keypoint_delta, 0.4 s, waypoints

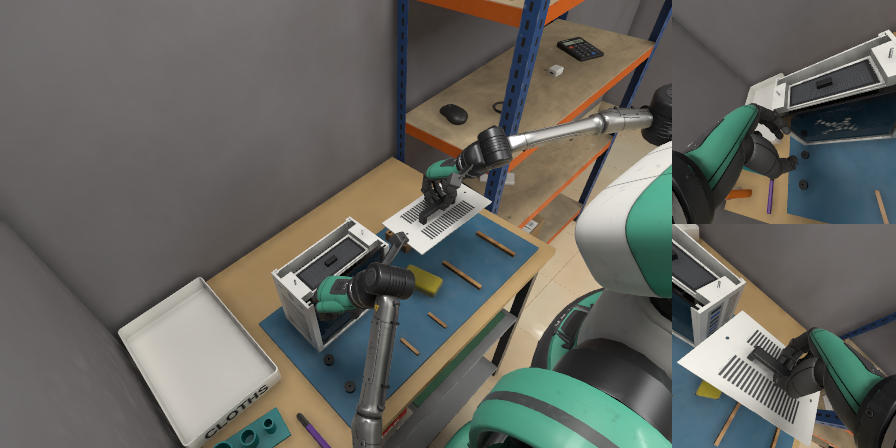R 174 720 734, 1 100 -1, -70 2 71, 13, tips 16 33 124, 21 61 125, 4 60 125, -13 58 121, -28 59 109. L -58 744 471, 0 100 8, 90 4 -42, 36, tips 15 -22 125, 24 -73 126, 6 -73 126, -10 -40 66, -21 -39 60. Base. Camera 957, -7 72 69, 100 10 0

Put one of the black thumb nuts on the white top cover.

R386446472490500510509499491t499514495i499493498m500497498r500497499l500500500 L469591463508497531498501491t500500500i500500500m500500500r500500500l500500500 B500500500
